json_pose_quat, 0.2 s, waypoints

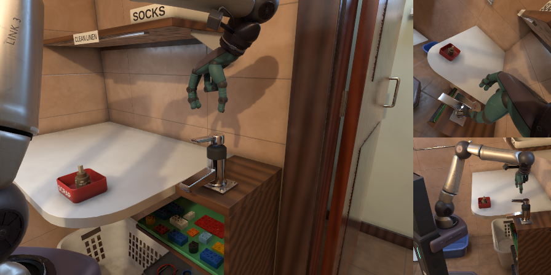R 430 -254 230, 1 0 -100, 61 80 1, 62, tips 15 8 125, 24 85 126, 6 85 126, -10 40 66, -21 39 59. Base. Camera -158 -273 327, 96 4 -29, 4 -100 -1
{"arm": {"position": [0.430, -0.254, 0.230], "rotation": [0.005, 0.320, 0.947, 0.003], "gripper": 0.062, "thumb": [0.015, 0.008, 0.125], "index": [0.024, 0.085, 0.126], "middle": [0.006, 0.085, 0.126], "ring": [-0.010, 0.040, 0.066], "little": [-0.021, 0.039, 0.059]}, "base": [0.000, 0.000, 0.000]}

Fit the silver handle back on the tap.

{"arm": {"position": [0.420, -0.247, 0.245], "rotation": [-0.001, 0.320, 0.947, 0.001], "thumb": [0.016, 0.008, 0.125]}}
